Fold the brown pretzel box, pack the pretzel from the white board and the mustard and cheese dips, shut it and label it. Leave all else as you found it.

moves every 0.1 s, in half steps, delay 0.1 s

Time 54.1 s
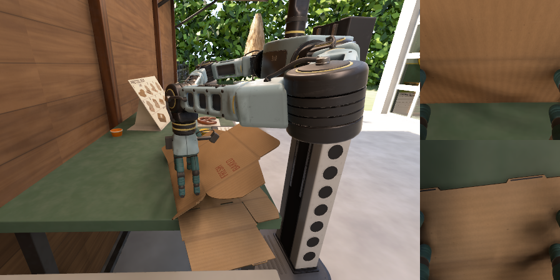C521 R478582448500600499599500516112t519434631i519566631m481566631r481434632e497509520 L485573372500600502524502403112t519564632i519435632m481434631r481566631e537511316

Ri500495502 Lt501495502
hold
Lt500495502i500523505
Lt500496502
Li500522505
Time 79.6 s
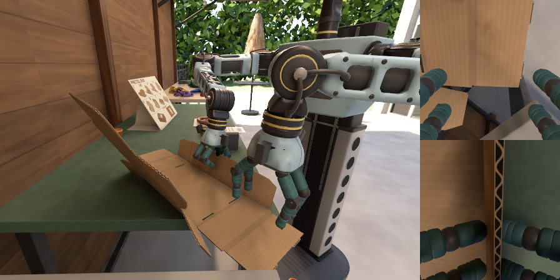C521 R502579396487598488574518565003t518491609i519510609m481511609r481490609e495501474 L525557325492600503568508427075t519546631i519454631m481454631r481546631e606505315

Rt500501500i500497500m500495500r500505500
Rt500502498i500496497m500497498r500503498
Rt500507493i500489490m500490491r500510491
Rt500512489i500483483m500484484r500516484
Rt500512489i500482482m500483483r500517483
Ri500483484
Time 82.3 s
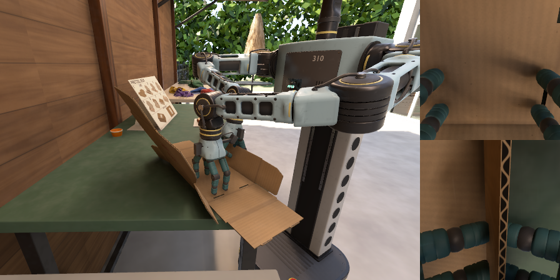C521 R517579414486599491584517552000t519495607i519507608m481507608r481494607e494500485 L502580378501600500553500415081t519548631i519452631m481452631r481548631e569515342

hold
L501522498
Lm500499500
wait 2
R500500500 Lt499499500i500498501m500498500
hold
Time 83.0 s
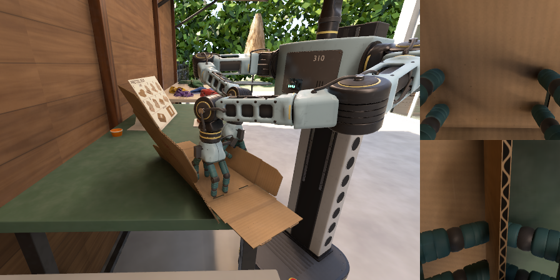C521 R517580414486599491584517551000t519494608i519507608m481507608r481494608e494501484 L502581379500600500552500415081t519549631i519452631m481452631r481549631e568517343

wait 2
R500500500 Lt500499500m500498500
Lm500497500
Lt500498500i500498500
Lt500498501
Li500497500
Rt500505496i500490492m500491492r500509493
Rt500499500i500501500m500501500r500499500
Rt500497500i500503500m500503500r500497500
Rt500496500i500505500m500505500r500496500
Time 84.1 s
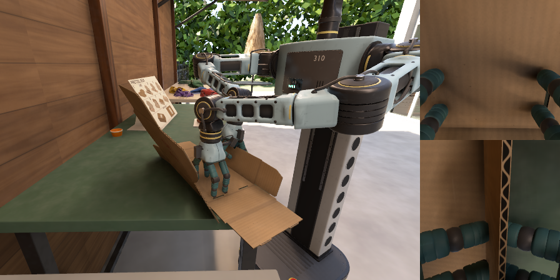C521 R517580414486599491584517551000t519494608i519507608m481507608r481494608e494501484 L502581379500600500552500415081t519549631i519452631m481451631r481548631e568517343

Rt500490500i500510500m500510500r500490500
Rt500479503i500520503m500520503r500479503
Rt500482505i500517504m500517505r500481505
Rm500512504r500487504
Ri500505502 Lr500501500
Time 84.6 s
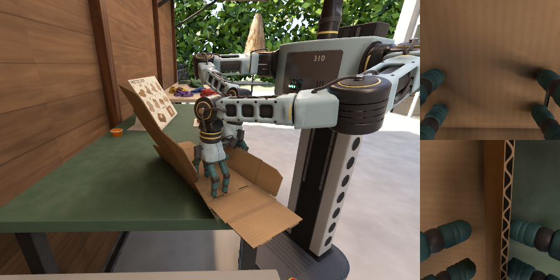C521 R517580414486599491584517552032t519475611i519524611m481524611r481477610e494501484 L502581379500600500552500415081t519549631i519452631m481451631r481548631e568517343

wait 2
Li500496500
Li500496501
hold
R496492502499500502500
R490478506496500507500 Lt500498500
R486466508494500510500 Lm500501500
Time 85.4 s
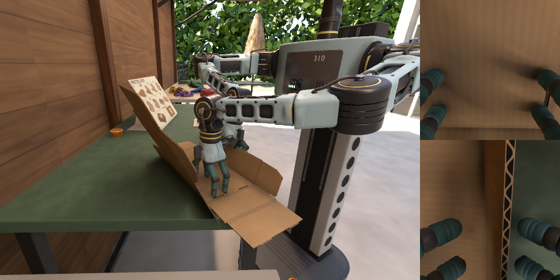C521 R517579414484598490584518551041t519471613i519529613m481528613r481472613e494500485 L502581379500600500552500415081t519549631i519452631m481450631r481548631e568517343

R482460511494502510500 Li500496500r500501501
R480462511494502510500
R477462512493502512500 Lm500501500
R471466506
R460474497499500502500
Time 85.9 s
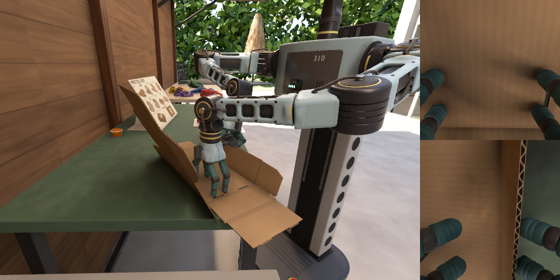C521 R513572416478596486583526550041t519471613i519529613m481528613r481472613e495497490 L502581379500600500552500415080t519548631i519452631m481451631r481549631e568517343

R449482489504500493500 Lt500498501i500495500
R443494478507500488500
R442504473508500486500
R440512472507500488500
R442520476
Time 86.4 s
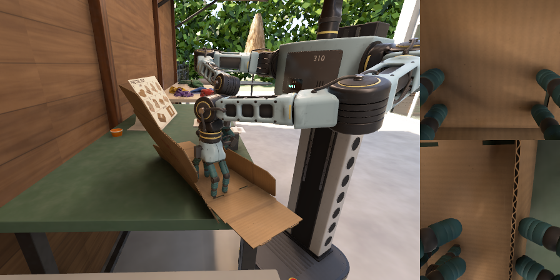C521 R504569414483598489584521550041t519471613i519529613m481529613r481472613e495496491 L502581379500600500552500415080t519548631i519452631m481451631r481549631e568517343

R448526479 Li500495500
R455530483501500498500 Lt500499500
R464530486i500499499
R475524492
Rm500499499 Li500495500
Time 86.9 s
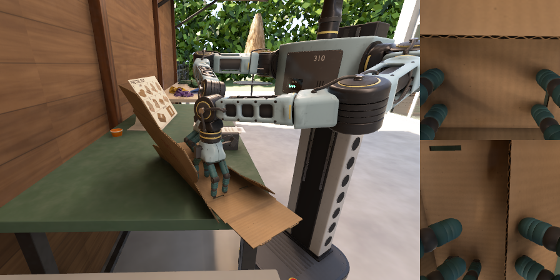C521 R495574410486599491585517551041t519471613i519529613m481529613r481472613e494498488 L501581379500600500553500415080t519548631i519452631m481451631r481548631e568517343

R488512497 Lr500502500
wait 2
Lt500501500
Li500497500
Rm500500501 Lm500501500r500502499
Li500498500
Ri500500501
Lr500501500
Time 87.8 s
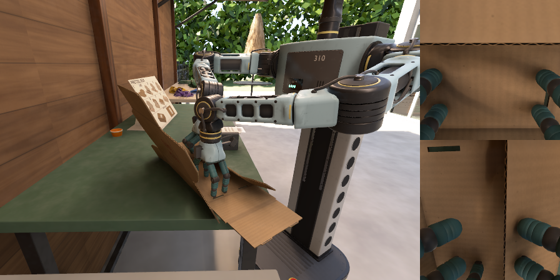C521 R494575410486599491584516551041t519471613i519528612m481528612r481472613e494499487 L501581379500600500553500415082t518548631i519450631m481451631r481550631e568517344

Lt500501500r500499500
Li500499500
hold
Lt500502501
Lm500502501
Lr500498501
Li500499500r500499500
Li500499500
Li500500501
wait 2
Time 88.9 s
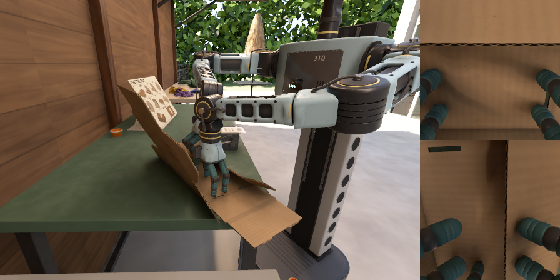C521 R494574410486599491584516551041t519471613i519529613m481529613r481472613e494499487 L501581379500600500553500415082t518549631i519451631m481452631r481548631e568517344

hold
hold
hold
Li500501500
hold
Lt501502500
hold
Li500501500
Lm500500501
hold
Ri500500501
hold
Rm500499500 Lm500499500
hold
hold
Li500502500
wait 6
R498502499501498503500t500489512i500511514m500510514r500490513e499492497
R504492500t500488514i500513516m500511516r500491513 Lt500502500
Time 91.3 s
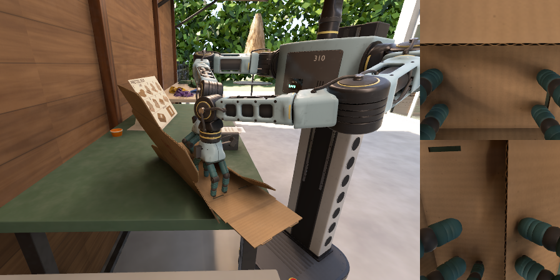C521 R494574410486599491584516551041t519471613i519529613m481529613r481472613e494499487 L501581379500600500553500415082t519549631i519451631m481452631r481548631e568517344

R519480504501496503500i500514515m500512515r500491511
R532472505t500495504i500514509m500513510r500493505 Li500502501
R543466514t500498501i500509505r500495503 Lt500501500m500498500
R552466521
R556476528501500498500i500497499m500501501
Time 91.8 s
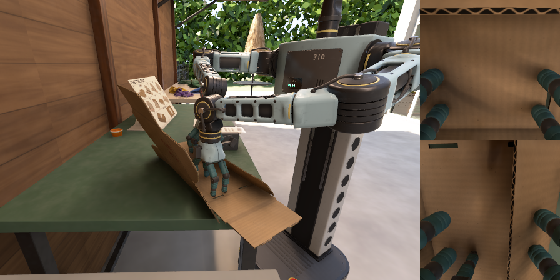C521 R497570411486599491583517553073t519459626i519547630m481546630r481460626e494496488 L501581379500600500552500415082t519549631i519451631m481452631r481548631e568516344

R554488531502500497500i500494497m500498500
R548500528504500493500i500493496m500495497 Lr500501501
R540510523505500491500m500494496
R526512515 Lm500497501
hold
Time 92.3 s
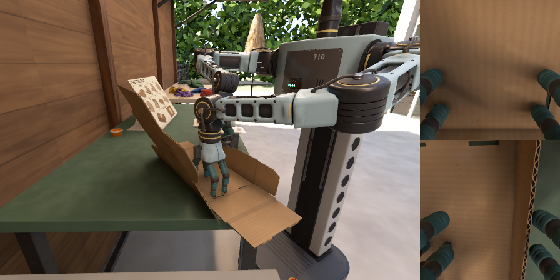C521 R507568416488599492584515553068t519458627i519542628m481544629r481458627e495495492 L501581379500600500552500415082t519549631i519451631m481452631r481548631e568516344

Rm500499499 Lt500500501i500502501
Lm500497500
hold
hold
hold
Li500503500
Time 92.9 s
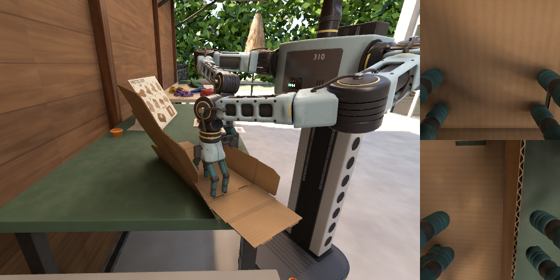C521 R509569417490599493584513553067t519458627i519542627m481542627r481458627e495496492 L501581379500600500552500415082t519549631i519451631m481452631r481548631e568516344

R500502496 Li500502500m500499500r500499500
Lt500496500i500507500m500506500r500494500
Lt500493500i500512500m500511500r500489500
Li500511500
Li500509501m500508501r500492501
Lt500496501i500505501m500505501r500495501
Lt500497501i500503501m500503501r500497501
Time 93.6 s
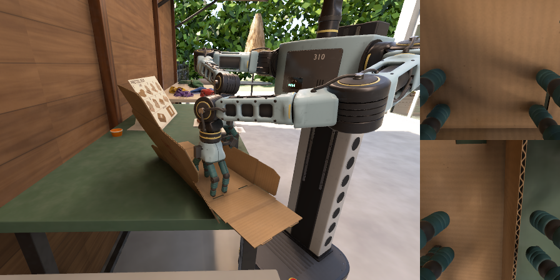C521 R509569417489599493584513553067t519458627i519542627m481542627r481458627e495496492 L501581379500600500552500415078t519548631i519454631m481454631r481546631e568516344

Lt500498501i500502501m500502501r500498501
R498506499501500498500t500489504i500512504m500512504r500488504 Lt500493500i500509500m500509500r500491500
R498516499503500495500i500513504m500513504 Lt500490500i500514500m500515500r500485500
R498528499505500491500t500489503 Lt500487500i500519500m500519499r500481499
R498536499508500491500t500495501m500505501r500495501 Li500517500m500517500r500483500
R498538496508500491500t500498501e497512482 Lt500494500i500509500m500508500r500491500
R498540496506500490500e498514483 Lt500498500i500504500m500499500r500499500
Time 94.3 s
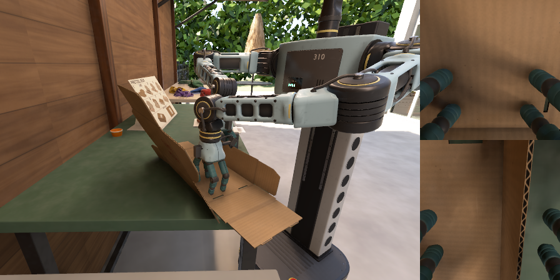C521 R509573417494600496584508553093t519445630i519554631m481554631r481446631e495498491 L501581379500600500552500415065t519541631i519460631m481465631r481537631e568516344

R498538496506500490500e498512483 Lt500501500i500501500m500496500r500502500
R497536498505500491500 Li500499501m500495501r500504501
R497532498 Lt500502501i500498501m500493501r500505501
R497530498502500497500 Lt500503501i500497501r500506501
R499530497 Lm500492501
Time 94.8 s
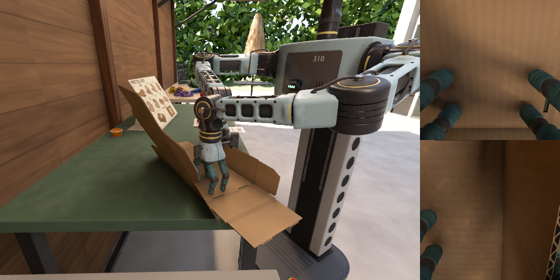C521 R508580417500600500585501553093t519445631i519555631m481555631r481445631e494500488 L501581379500600500552500415064t519541631i519460631m481465631r481537631e568517343

R499528497 Li500496500r500507500
R498530499 L503504495m500492500
L500474496t500504500i500496500
L498440492
L494410487t500503499i500497500m500495500r500503500
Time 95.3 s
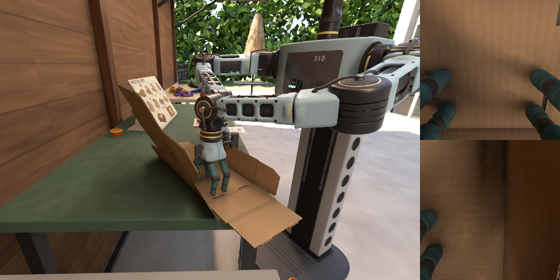C521 R508582417498600499585503553094t519446631i519556631m481555631r481446631e494501487 L502580379500600500553500415070t519543632i519457631m481458631r481543631e568517343

Ri500498501r500500501 L509408468502500501500t500502500i500497500
Rm500498501 L522428455
L521460459
Ri500497501
Rm500497501
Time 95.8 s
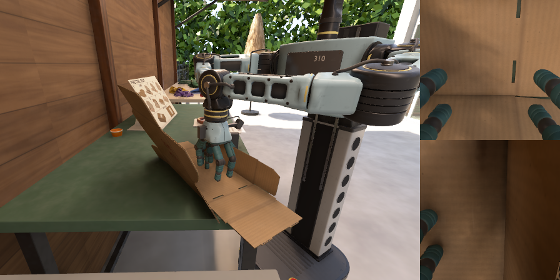C521 R508582416497600498585503553094t519446631i519556631m481556631r481446631e494501487 L505565372499600500553501415076t519546631i519454631m481455631r481545631e572511336

hold
Rt499499500i500496501
R498502499500500500500r500499500
Rt499498501r500499501
Rm500496502
Ri500495502
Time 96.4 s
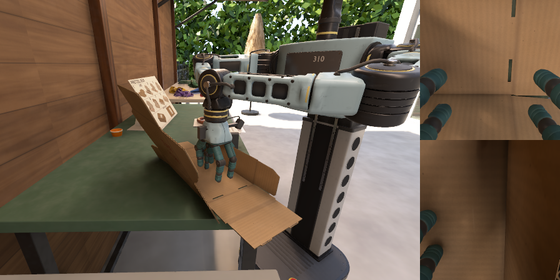C521 R508582416497600498585503553095t518445631i519556631m481556631r481446631e494501488 L504565372500600501553501415076t519546631i519454631m481455631r481545631e572511336

L503498502
R502506501501500498500t500501500i500493501m500494501r500503500 L506498497
R502516504502500497500t501507501i500488501m500488501r500511501 L516492481501500503500
R504522505503500495500t501508501i500487501m500487501r500513501 L530484460502498504500
R506524506t501505501i500492501m500493501r500509501 L551478428501498505500
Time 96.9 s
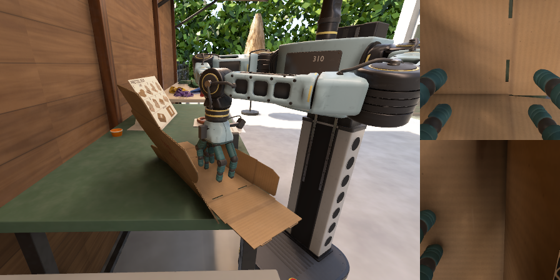C521 R508582416498600498585502553090t518445632i519551632m481551632r481446632e494501488 L505564370499600501553501415076t519546631i519454631m481455631r481545631e573510335

Rt500506500m500494500r500509501 L568474403503496506500
Rt500507500m500494500r500510501 L578474386
Rt500509501i500493501m500493501r500512502 L578474379504496505500
Ri500494501m500494501r500512502 L563484372504496505500e601486446
Rt500506501i500497500m500498500r500509501 L534494374
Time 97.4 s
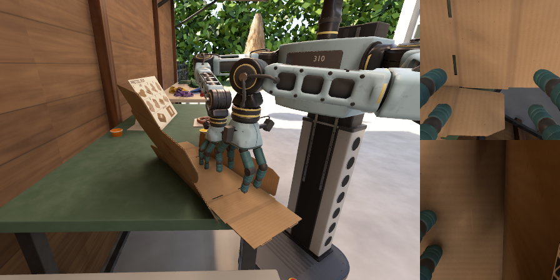C521 R508582416499600499585501553087t518445631i519548632m481548632r481445631e494501488 L519559351494600503554506416076t519546631i519454631m481455631r481545631e590509322

Rt500504501i500500501m500501500r500507501 L490506383502498504500
Ri500501500m500502500r500505501 L449512396
Rt500503501i500502500m500503500r500504501 L419514413
R503522506502500497500t500502501i500503500 L402514426
Ri500504500m500504500r500503501 L394514436499498502500
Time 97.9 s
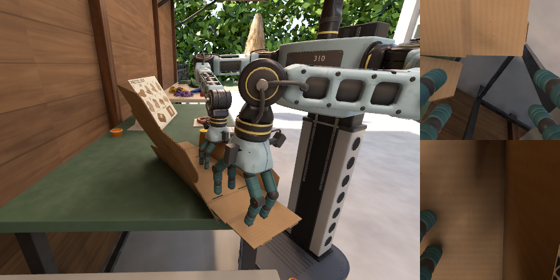C521 R508582416499600499585502553087t518445631i519548632m481548632r481445631e494501487 L513561329492600505555509417076t519546631i519454631m481455631r481545631e595508319

L397520449501500503500
Rm500505500r500502501 L416536481503500506500
L436554511508502510500
Rt500501501i500503500 L451566532511502513500
L470566540513504514500
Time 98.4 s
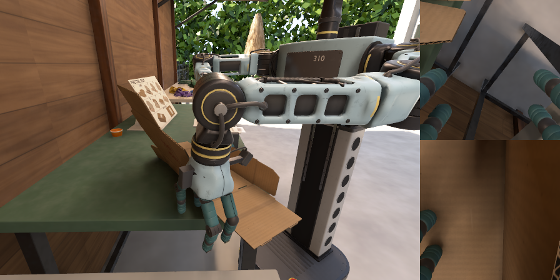C521 R508582416499600499585502553089t518445631i519550632m481549632r481445631e494501487 L497567323490599509555513417076t519546631i519454631m481455631r481545631e578510330

Rt500501500 L502550540515504514500
L534532536515504514500e560528456
L559516525513502510500
L572508519510502506500
L576500521
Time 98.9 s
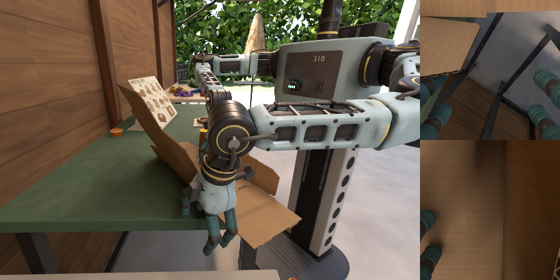C521 R508582416499600499585501553089t518445631i519550632m481550632r481445631e494501488 L499575330482597518551525418076t519546631i519454631m481455631r481545631e584516327

L574498527503502502500
Ri500503500 L567496539499500502500
L560496551495500501500
L548496565493500500500
L536496565490500501500
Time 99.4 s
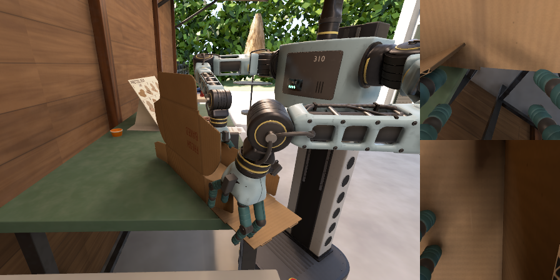C521 R508582416499600499585502553089t518445631i519550632m481552632r481445631e494501488 L514574337479596517550525417075t519546631i519455631m481455631r481545631e601517319

L521498547
hold
L505500512
hold
hold
hold
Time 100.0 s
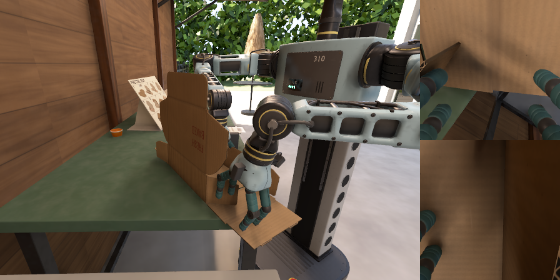C521 R508582416499600499585502553090t518445631i519551632m481552632r481445631e494501488 L517574343479597514551523417074t519546631i519456631m481455631r481545631e602517318

L500500528494500499500i500498500
L499500553488500500500e478494506
L495500571482498499500i500497500
L489502579477498496500
L480506578476498490500
L471510573476498486500
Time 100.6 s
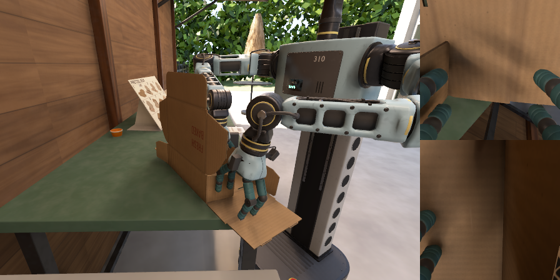C521 R508582416499600499585502553090t518445630i519550632m481552632r481445631e494501488 L516574352480598507552516416075t519546631i519455631m481455631r481546631e598516320

L465512560i500499500
L464512546488500493500i500501500m500498500
L474508529
Lm500497500
hold
